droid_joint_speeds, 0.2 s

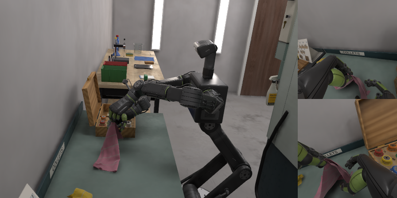R joints 79 -4 -89 80 -156 62 -36, 558 232 118, 27 78 -57, 92 -39 -10, 50, tips 15 15 124, 24 79 125, 7 80 125, -10 40 66, -21 39 60. L joints 125 52 -121 106 -115 69 -74, 570 278 198, 26 -19 -95, -75 -66 -8, 0, tips 15 -41 124, 24 -48 125, 5 -43 124, -10 -42 56, -22 -42 51. Torso joints 393. Base. Camera 490 1547 792, -7 -93 -35, -100 5 7

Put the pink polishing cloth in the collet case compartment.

[-0.01, -0.01, -0.01, -0.02, -0.01, -0.01, 0.00, 0.58, 0.000, 0.031, 0.000, 0.000, -0.021, 0.000, 0.000, -0.026, 0.000, 0.000, 0.000, 0.000, 0.000, 0.000, 0.000, 0.00, 0.00, 0.00, 0.00, 0.00, 0.00, 0.00, 1.00, 0.000, 0.000, 0.000, 0.000, 0.000, 0.000, 0.000, 0.000, 0.000, 0.000, 0.000, 0.000, 0.000, 0.000, 0.000, 0.000, 0.000, 0.000, 0.00]
